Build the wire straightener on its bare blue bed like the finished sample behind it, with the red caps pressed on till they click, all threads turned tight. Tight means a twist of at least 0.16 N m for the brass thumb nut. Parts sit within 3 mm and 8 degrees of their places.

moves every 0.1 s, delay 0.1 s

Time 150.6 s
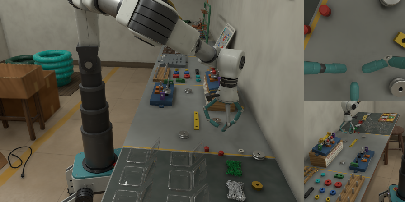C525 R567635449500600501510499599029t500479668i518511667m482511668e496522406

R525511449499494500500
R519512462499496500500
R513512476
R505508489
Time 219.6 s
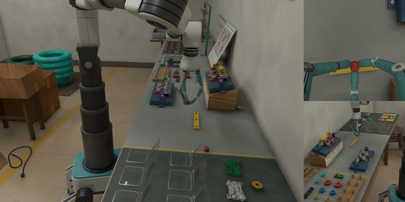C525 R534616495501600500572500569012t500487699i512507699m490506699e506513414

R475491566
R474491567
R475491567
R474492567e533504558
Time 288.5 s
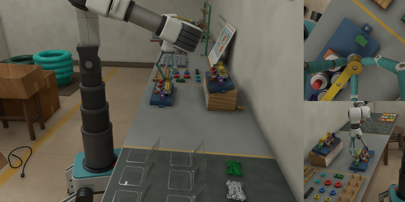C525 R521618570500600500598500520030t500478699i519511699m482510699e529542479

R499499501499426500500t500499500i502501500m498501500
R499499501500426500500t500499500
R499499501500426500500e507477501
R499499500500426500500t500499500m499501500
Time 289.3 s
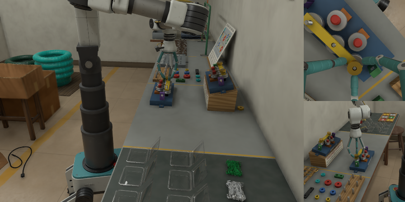C525 R521618570500600500466500594035t500476699i521512699m479512699e533528481

R499499500500426500500
R499499501500426500500
R499499500500426500500
R499499501499426500500e503480504
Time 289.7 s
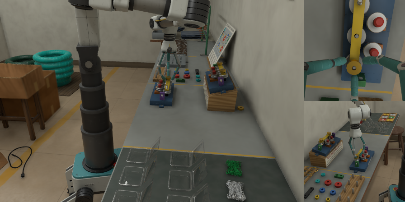C525 R521618570500600500407500536036t500475700i522513700m479512699e534522483

R499499501499426500500
R499499501500426500500
R499499501500426500500
R499499500500430500500
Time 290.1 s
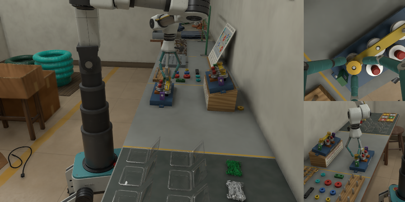C525 R521618570500600500412500453036t500475700i522513700m479512699e535516484

R499498501500450500500
R499499501500473500500
hold
hold
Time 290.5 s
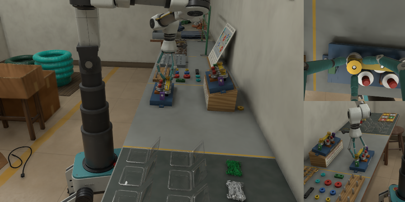C525 R521618570500600500449500414036t500475700i522513700m479512699e535514485

R499499500
hold
R499499500500501500500t500506500i495497500m503498501
R499499501500503500500
R499499501500504500500t500505500i495497500m504497500
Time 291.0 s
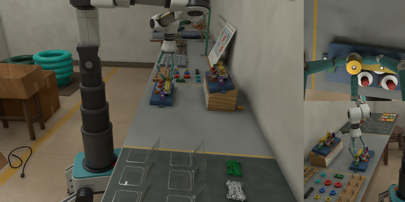C525 R521618570500600500450500414031t500479700i519511700m481511700e535514485

R498499501500505500500t500504498i497498498m504498498
R498499500500505499500t500509497i491495496m509495496
R499499500500505499500t500511496i487493495m512493495
R499499500500517500500t500516494i481490492m517489493e500499499
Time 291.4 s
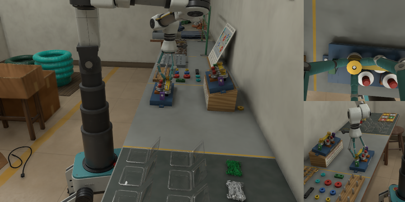C525 R521618570500600501445500417025t500481699i516509699m484509699e535514485

R499499500500538500500t500522492i474486489m524485490
R498499500500558500500t500522492i473486489m525484489
R498499500500569500500m526484488
R498499501500572500500m525483488
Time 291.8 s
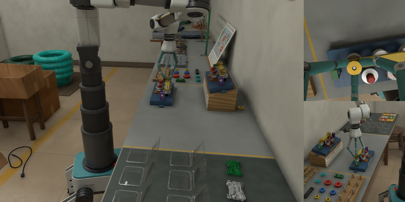C525 R521618570500600500414500449022t500482698i515507698m485509698e535517484

R498499501500573500500i473488489
R498498501500573500500e498515496
R499499501500573500500
R499498501500573500500
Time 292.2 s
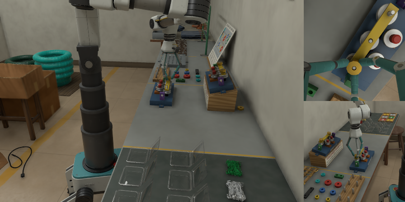C525 R521618570500600500405500530022t500482698i515507698m485509698e534522482

R499499501500573500500
R499499501500573500500e497517493
R499499501500574500500
R499498500500574500500i472489488m526482488
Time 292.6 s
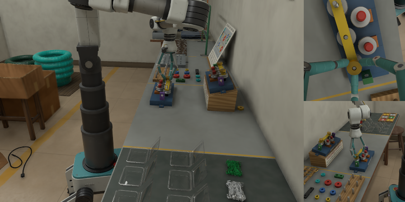C525 R521618570500600500459500591022t500482698i515508698m485510698e533529481

R499499500500574500500
R499499500500573500500
R499499501500573500500e494519496
R499499501500573500500
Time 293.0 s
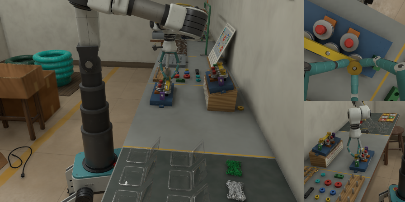C525 R521618570499600500542500591022t500483698i515509698m484510698e531536480

R499499500500573500500
R499499500500573499500
R499499500500573500500e492521497
R499499500500573500500
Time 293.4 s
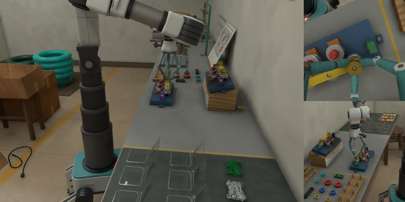C525 R521618571500600500596500529022t500483698i515509698m485510698e528544479

R499499500500574500500
R499499500500574500500
R499499499500573500500
R499499499500560500500e489520500
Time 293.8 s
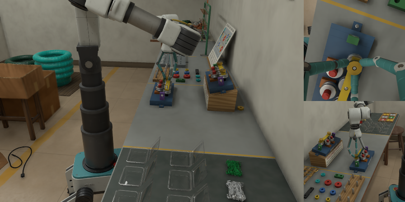C525 R521618571500600501585501447022t500483698i515508698m485509698e524552479

R498499499500538500500
hold
hold
Ri471490488m525482488
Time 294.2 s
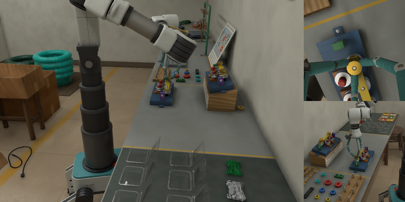C525 R521618571500600501554501416022t500482698i515508698m485509698e523555479

hold
Rt500516495i478492492m519486492
R498498500499498500500t500505499i493497498m507495498
R498498500499492500500t500499500i501500500m500501500
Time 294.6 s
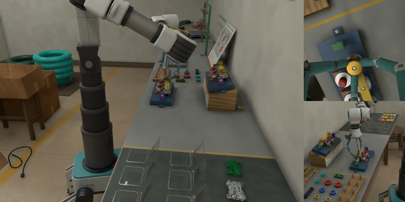C525 R521618571500600501554501416023t500482698i515508698m484509698e523555479

R498499500499472500500m499501500
R498499500500450500500t500499500i501501500m498501500
R499499500500434500500t500499500i501501500m498501500e513475498
R499499501500427500500
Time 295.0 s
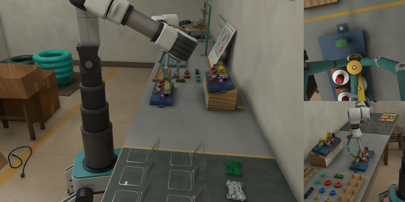C525 R521618570500600500579500439028t500479699i518510699m483510699e525551479

R499499501500425500500
R498499501500425500500i500499499
R499499501500425500500i501500500e510474501
R499499501500425500500t500499500m499501500
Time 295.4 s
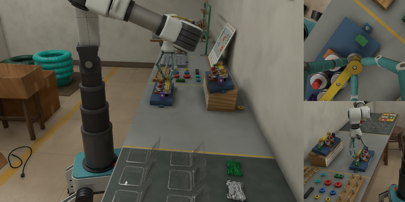C525 R521618570500600500598500521030t500479699i519511699m481511699e529542479

R499499501499425500500
R499499501499426500500t500499500i501501500m499501500
R499499501499426500500t500498500m499500500
R499499501500425500500e507477502
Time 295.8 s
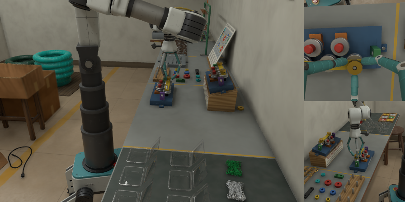C525 R521618570500600500547500588033t500477699i520511699m480512699e531534480

R499499500500425500500t500499501i501501501m499500501
R499499500500425500500
R499499501499425500500
R499499501499425500500
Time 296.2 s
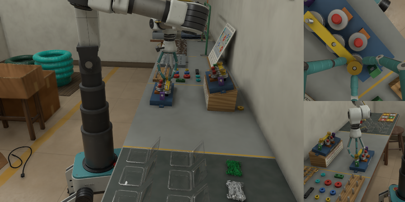C525 R521618570500600500463500593036t500476700i521512700m479512700e533527481

R499499501499425500500e503481506
R499499501500426500500
R499499500500425500500
R498500500500425500500e502482505
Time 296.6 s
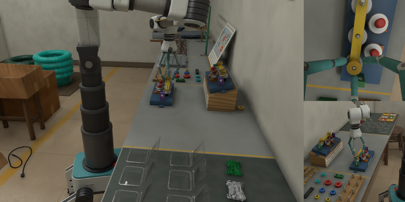C525 R521618570500600500405500532036t500476700i521512700m479512700e534521483

R499499501500425500500
R499499501500425500500
R499499501500425500500
R499499500500429500500
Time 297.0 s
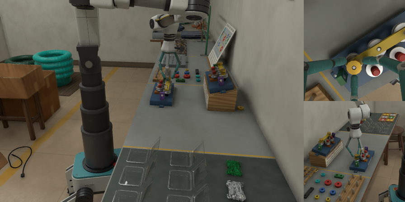C525 R521618570500600500414500448036t500476700i521512700m479512700e535515485

R499499501500449499500
hold
R499499501
hold
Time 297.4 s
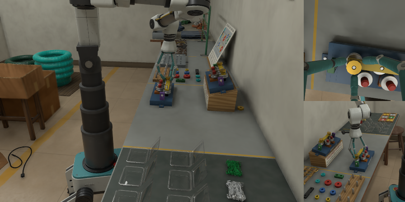C525 R521618570500600500454500411036t500476700i521512700m479512700e535513485

hold
hold
R499499501500502500500t500506500i495497500m505497500
R499499501500503500500
R499499500500505500500i495497500m504498500
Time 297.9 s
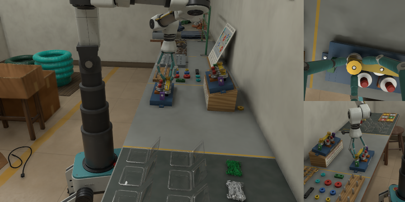C525 R521618570500600500454501411029t500480700i519511700m482510700e535513485

R499499500500505500500t500505498i493496498m507496498
R499499500500505500500t500511496i487493495m513492495
R499499501500508500500t500511496i487493495m513492495e500499501
R499499501500527500500t500510497i489494496m511493496
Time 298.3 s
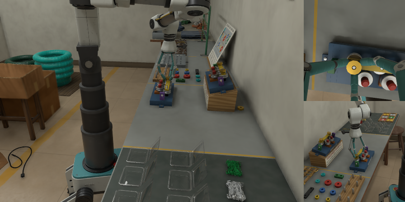C525 R521618570500600501449501414024t500482699i516509699m485509699e535514485

R499499501500549500500t500510497i488493495m512492495
R499499500500565500500t500511497i487493495m512491495
R499499500500572500500m512490495e499515495
R499499500500573500500t500512496i486492494m513489494
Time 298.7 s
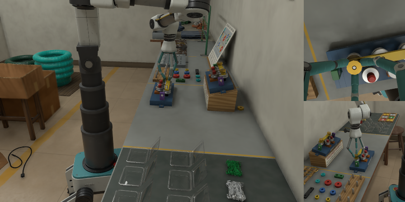C525 R521618570500600500412500453023t500482699i516509699m485510699e535517484

R499499500500574500500i486492495
R499499500500574500500m514489494
R499499500500574500500t500514496i485490494m516488493e497517495
R499499501500574500500i484489493m517487492
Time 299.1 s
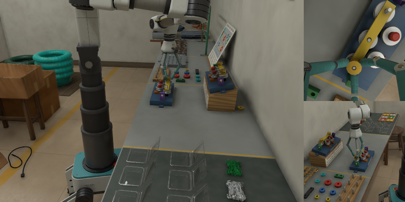C525 R521618570500600500407500536023t500482699i515510699m484509699e534523482

R499499500500574500500t500514495
R499499500500574500500m517487493
R499499500500574500500e496519494
R499499500500574500500t500515495i482488492m519485491
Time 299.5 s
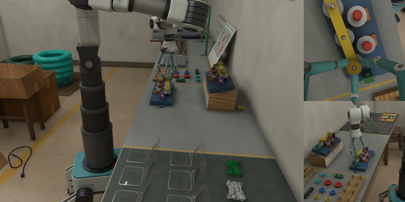C525 R521618570500600500466500594023t500483698i515510699m485510699e533530481

R499499500500574500500t500516495i480487492m520484491
R499499500500574500500e495519495
R498499500500574500500
R498499500500574500500
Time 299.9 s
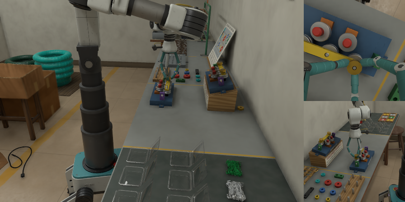C525 R521618570500600500549500587023t500483698i515510699m485510699e531536480

R498499500500573500500
R498499500500573500500e492522496
R498499500500574500500t500515495i481487492m518484492
R498499500500574500500
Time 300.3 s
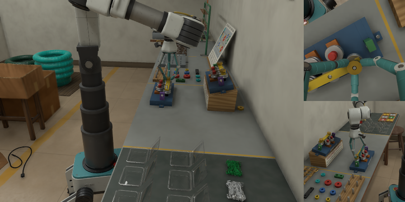C525 R521618570499600500598501521023t500483699i516509699m485510699e528544479

R498499500500574500500
R498499500500574499500e488524500
R498499501500570499500
R498499501500550499500i479489492m517484492
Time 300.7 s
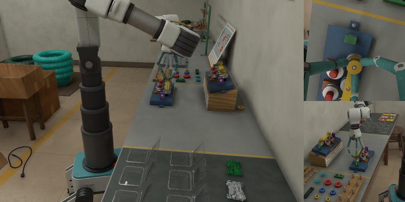C525 R521618570500600500580500440023t500482699i516508699m486509699e524552479

R498499501500527500500t500517494m517484491
hold
Rt500518494i479488491m518484491
Rt500519494i478487491m519483491
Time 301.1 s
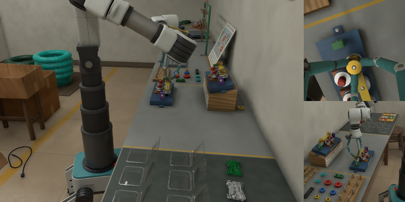C525 R521618570500600500555500417022t500482698i516509699m485509699e523555479

Ri477486490m520482490
R498498501500499500500t500510497i488493496m510491496
R498498501500497500500t500500499i500500501m500500501
R498498501500484500500t500499500i501500500m499500500
R499499501500461500500t500499500i501501499m499500499
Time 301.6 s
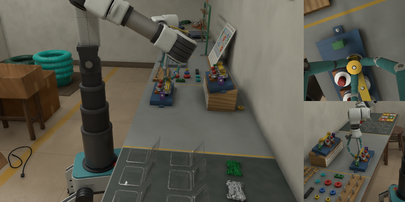C525 R521618570500600500559500419026t500480698i518510700m484510700e523554479

R499499501500441500500t500498500i501500499m498500499e512477498
R499500501500429500500t500497500i502500500m498501500
R499499500500426500500i501500500
R500499500500425500500t500501500e512472499
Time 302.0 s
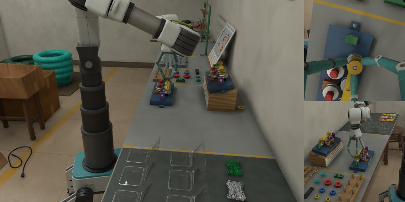C525 R521618570500600500598500480031t500477699i519511699m482510699e527547479

R500499501500425500500t500501500m500501500
R500499501500425500500i501500500m499501500
R499499501499425500500t500498500i501501500m498501500
R499499500500425500500t500498501i501501500m498501500
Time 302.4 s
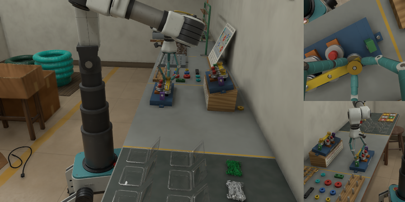C525 R521618570500600500579500562032t500478698i520511699m481511699e530539479

R499499501500425500500t500498501i501501500m498501500e507477503
R499499501500425500500
R499499501499424500500
R498499501499424500500
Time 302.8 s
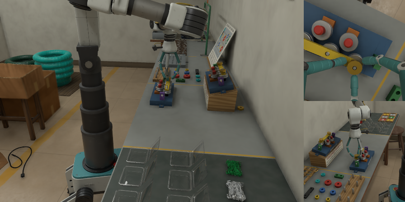C525 R521618570500600500503500600035t500476699i521512699m479512699e532531481

R499499501500424500500e505478503
R499499500500425500500
R499499500500425500500
R499499500500425500500
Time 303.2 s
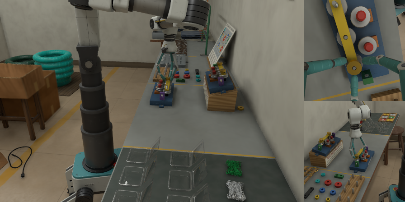C525 R521618570500600500425500566035t500476699i521512699m479512699e534524482

R499499501500425500500
R499499501500425500500e502482506
R499499501500425499500
R499499501500425499500
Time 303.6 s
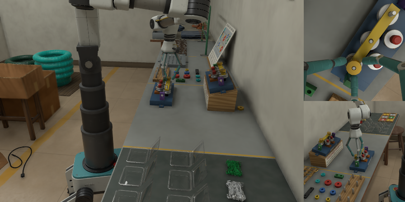C525 R521618570500600500401500485035t500476699i521512699m479512699e535518484

R498499501500425500500
R499499500499425500500
R499499500500437500500e501485504
R499499500500461500500
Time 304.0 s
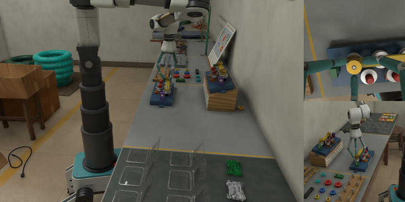C525 R521618570500600500445500416035t500476699i521512699m479512699e535513486

R499499501500483500500
hold
hold
hold
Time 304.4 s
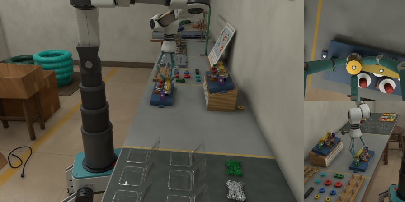C525 R521618570500600500459500409035t500476699i521512699m479512699e535512486

R499499501500501500500t500505500i496498500m504498500
R499499501500503500500
R499499501500505500500t500505500i496498500m504498500
R499499500500505500500t500502500
R499499500500505500500t500508497i491494497m509494497
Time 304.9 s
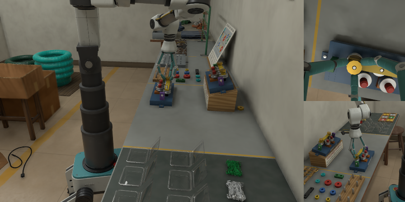C525 R521618571500600500455500410027t500480700i517510699m483510699e535512486

R499500500500509499500t500512495i486492494m514491494
R499500500500528499500t500513496i486492495m514492495
R499499500500550500500t500514496i483491494m516491494
R499499500500566500500t500515495i482490493m517490493
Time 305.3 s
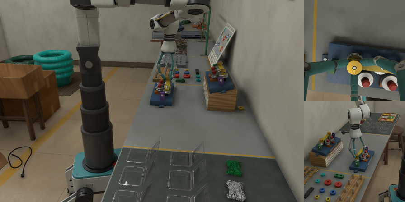C525 R521618570500600500440500420023t500481699i516509699m484509698e535514485

R499499500500573500500t500518494i479489492m520489492
R499499500500575500500t500519494i478488491m521488491e499514494
R499499500500575500500t500521492i475486489m524486489
R499499500500575500500t500522492i474485488m526486489
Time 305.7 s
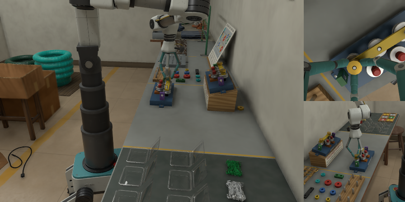C525 R521618571500600500400500491023t500482698i515509698m484509698e535519484

R498499500500575500500t500521492
R498499500500575500500i474484489
R498499500500575500500
R498499500500575500500e496518495
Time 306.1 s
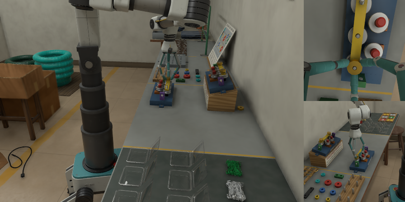C525 R521618570500600500429500570022t500483698i515509698m484509698e534526482

R498499500500575500500
R498499501500575500500
R498499501500575500500t500519493i474483487
R498499501500575500500e494521496
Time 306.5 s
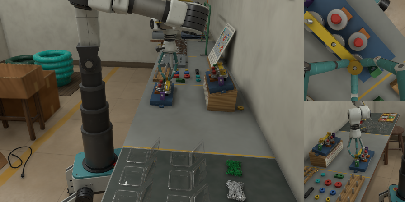C525 R521618570500600500508500600022t500483698i515510699m485509698e532533480

R498499501500576500500
R498499501500576500500t500516495i477486490m522488491
R499499501500573500500t500513496i482488493m518490493e493521497
R499499501500562500500t500515495i479487491m521489491
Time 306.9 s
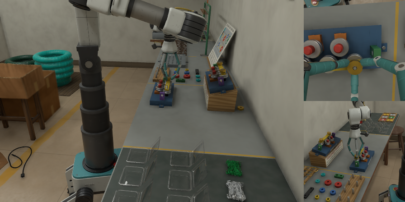C525 R521618570499600500581500558022t500483698i516509698m485509698e529540479

R499499501500550499500t500513496i482488492m518490493
R499499501500541499500m517490493
R499499501500537500500i481489492
R499499501500536500500t500515496i478490492m517488493
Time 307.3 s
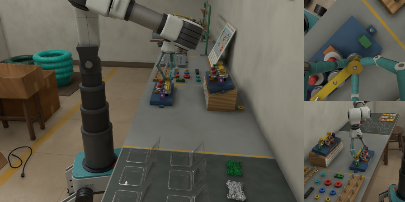C525 R521619570500600500600500503023t500482698i517508698m486511698e528545479

R499498501500536500500t500517495i474489490m518485492e495510499
R499499501500536499500t500519493i471490488m520481490
R499499500500536500500t500520493i469492488m521478489
R499499500500536500500i468494488m519477489
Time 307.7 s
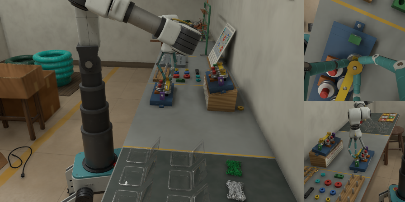C525 R521619570500600500592500462022t500483698i518503698m489514698e526549479

R499498500500536500500i468496488m518475489
R499498500500536499500i467498488m516473489e495510500
R499498500500534499500i467500488m515472489
R499498500500525500500t501519494i466502489m514470490
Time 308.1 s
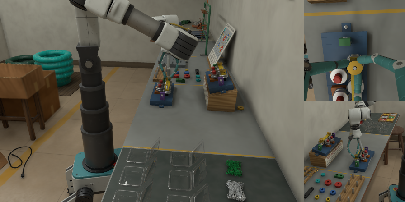C525 R521619571500600500569500428022t500483698i518502698m490515698e524553479

R499498500500514500500t501518494i466504489m513469490
Rt501518494i466505489m512468489
Rt501518494i467507490m511467489
Rt501517494i469508490
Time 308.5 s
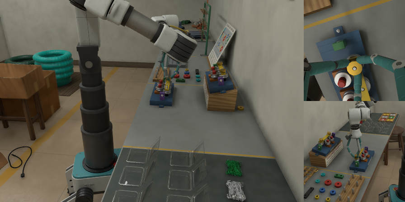C525 R521618571500600501557501418022t500483698i517501698m489515698e523554479

Rt501517494i469508491m511468490
Rt501509497i486500496m508488496
Rt500500501i499500500m501500500
R499493499t500499500i500501500m499500500
R500485498t500499500i500502500m497500500
R505478494499497500500t500499499i500503499m497500500
